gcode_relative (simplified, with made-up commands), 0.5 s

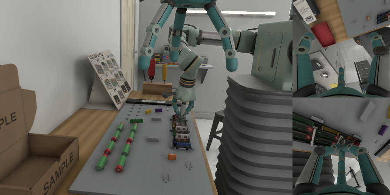R 382 -66 54, 6 -29 -95, -6 -96 29, 2, tips 0 -11 146, 6 5 145, -6 5 145. L 424 425 334, 0 0 -100, 17 -99 0, 142, tips 0 82 147, 71 -41 147, -71 -41 147. Base. Camera 450 828 376, 9 -96 -27, -99 -10 3

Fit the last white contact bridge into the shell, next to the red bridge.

T1 G91 G1 X-3.7 Y-1.3 Z-11.2 A1.4 B0.9 C1.0 S0.0
T1 M100 (thumb) 0.0 1.8 -0.2
T1 M100 (index) -1.9 -1.1 -1.0
T1 M100 (middle) 1.0 -1.0 -0.2
